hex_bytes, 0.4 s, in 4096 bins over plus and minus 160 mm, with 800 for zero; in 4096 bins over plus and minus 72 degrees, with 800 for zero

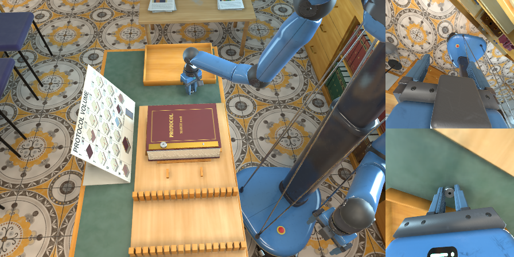R -1 1091 965, 0 100 0, -78 -1 -62, 25. L 416 938 227, 0 100 0, -48 0 88, 94. Base. Camera 1105, 1 83 56, 100 -1 0

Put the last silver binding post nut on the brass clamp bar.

82180D71E8018007E4FFF800800800800800800000800800800
